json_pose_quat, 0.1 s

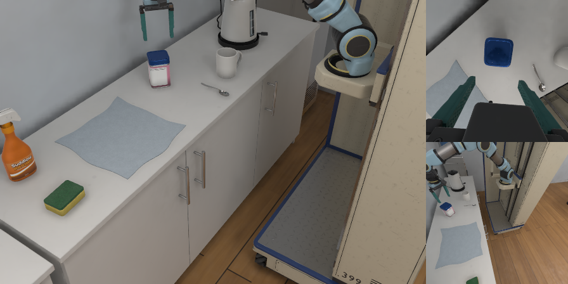R 360 -736 217, 0 0 -100, -75 66 0, 80. Camera 1472 212 934, -65 -42 -63, -55 84 1
{"arm": {"position": [0.360, -0.736, 0.217], "rotation": [0.000, 0.414, -0.910, 0.000], "gripper": 0.080}}

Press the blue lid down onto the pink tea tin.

{"arm": {"position": [0.363, -0.733, 0.219], "rotation": [0.000, 0.414, -0.910, -0.001]}}
